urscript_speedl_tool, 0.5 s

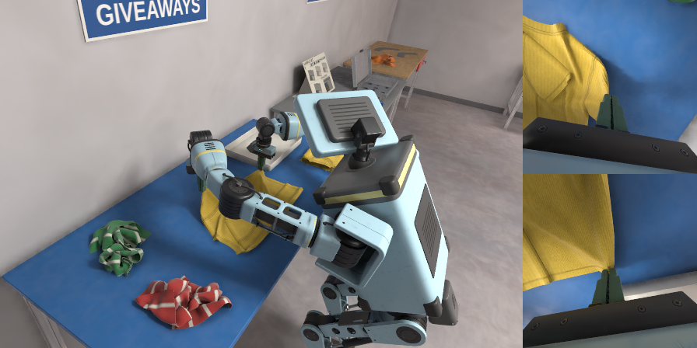R 65 842 1316, -1 100 0, -87 -1 50, 2. L -168 778 1039, 0 100 0, -87 0 50, 1. Base. Camera 1694, 4 56 83, 100 -8 0

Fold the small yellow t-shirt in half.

speedl(in_tool([-0.003, -0.038, -0.030, -0.17, 0.00, 0.00]), a=5) # right
rq_move(255) # right
speedl(in_tool([0.006, -0.105, -0.063, -0.14, 0.00, 0.00]), a=5) # left
rq_move(255) # left
set_base([0.000, 0.000, 0.000])
